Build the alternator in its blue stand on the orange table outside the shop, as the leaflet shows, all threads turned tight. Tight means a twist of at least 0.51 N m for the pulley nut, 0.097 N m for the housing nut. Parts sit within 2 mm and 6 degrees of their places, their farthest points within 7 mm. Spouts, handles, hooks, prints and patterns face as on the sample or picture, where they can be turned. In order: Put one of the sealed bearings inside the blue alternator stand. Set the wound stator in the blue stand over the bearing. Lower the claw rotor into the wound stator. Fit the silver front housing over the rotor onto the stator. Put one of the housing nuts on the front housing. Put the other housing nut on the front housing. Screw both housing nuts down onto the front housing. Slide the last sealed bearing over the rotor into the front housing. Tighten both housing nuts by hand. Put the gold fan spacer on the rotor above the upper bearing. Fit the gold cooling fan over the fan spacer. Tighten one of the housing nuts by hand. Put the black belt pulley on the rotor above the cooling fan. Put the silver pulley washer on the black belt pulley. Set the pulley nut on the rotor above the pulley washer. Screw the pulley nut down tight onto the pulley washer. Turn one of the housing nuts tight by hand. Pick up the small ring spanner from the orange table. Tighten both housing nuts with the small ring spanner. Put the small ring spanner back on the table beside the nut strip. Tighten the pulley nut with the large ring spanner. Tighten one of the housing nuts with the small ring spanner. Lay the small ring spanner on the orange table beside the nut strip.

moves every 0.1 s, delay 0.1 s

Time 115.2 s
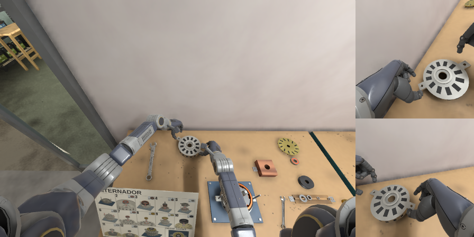C550 R537684345456584531557500582028t515517624i515577626m506543574r490540566l479539560e550634229 L502684370516598489442500418028t515483625i515423626m506457575r490460566l478461559e441617289 E500550

hold
hold
R499508499t500504500i500495500 L500508499t500495500i500504500
R498516499t501511499i501490499m500500499r500500499l500500499 L500517499t501490499i501510499m500500499
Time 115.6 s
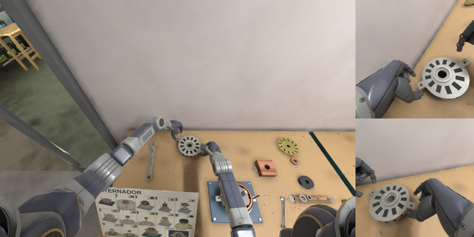C550 R537685345456584532558500582028t515517624i515577626m506543574r490540566l479539560e550634229 L502685370515598489442500418028t515483625i515423626m506457575r490460566l478461559e441617289 E500550

R499519499t500503500i500497500m499500500r499500500l500499500 L500518500t500496500i500503500m500499500
R500516499t501512498i501489498m500500499r500500499l500500499 L500516500m500499500
R500512498t499497500i499502500m500500501r500500501l500500501 L500512498
R500508498r500500501 L500508498
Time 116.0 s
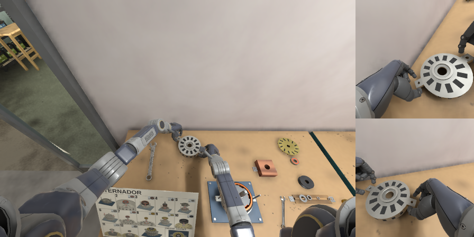C550 R536693345456584531558500582016t516525624i516569625m506543574r490540566l479539559e551634231 L502692371515598489442500418020t515477624i515428626m506456574r490460566l478461559e445616291 E500550

R500504498i499506501r499500500 L499504498t500501500m500501500
hold
hold
Rt500505500i500495500 L500499499t500494500i500507500
Rr501500500
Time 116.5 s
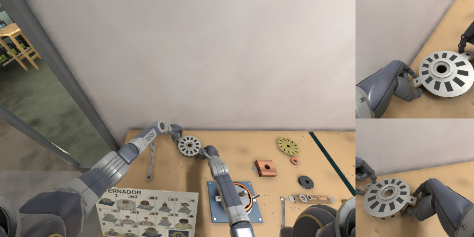C550 R536695345456584531558500582021t515521624i515572625m506543575r489540566l479539560e551634231 L502695371515598489442500418021t515479625i515427626m506457574r490460566l478461559e446616291 E500550

Ri500494500 Lt500495500i500507500
Rt500504500i500494500 Lt500495500i500507500
Ri500494500 Lt500495500i501507500
Rt500503500i500499499 Lt500495500i500502499
